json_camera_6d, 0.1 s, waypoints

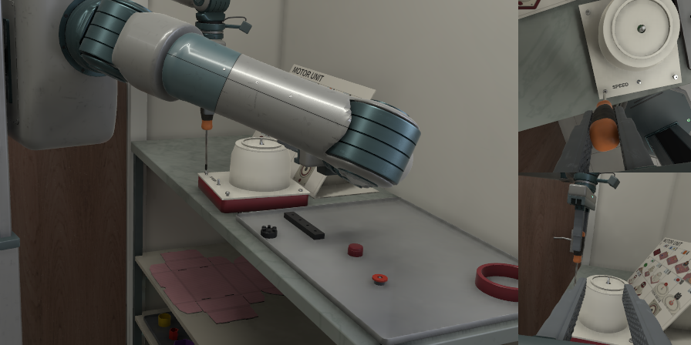R 76 -74 1519, -42 -23 88, 91 -7 42, 50. L -124 -155 1730, -5 96 28, 29 29 -91, 29. Base. Camera 554, 5 -96 -28
{"right": {"position": [0.076, -0.074, 1.519], "rotation": [0.033, -0.971, -0.239, 0.905, -0.073, 0.419], "gripper": 0.050}, "left": {"position": [-0.124, -0.155, 1.730], "rotation": [0.955, -0.033, 0.295, 0.292, 0.286, -0.913], "gripper": 0.029}, "base": [0.000, 0.000, 0.000]}

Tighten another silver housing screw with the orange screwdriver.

{"right": {"position": [0.076, -0.073, 1.519], "rotation": [0.030, -0.972, -0.232, 0.905, -0.072, 0.419], "gripper": 0.050}, "left": {"position": [-0.124, -0.155, 1.731], "rotation": [0.729, -0.154, 0.667, 0.683, 0.242, -0.689], "gripper": 0.019}, "base": [0.000, 0.000, 0.000]}
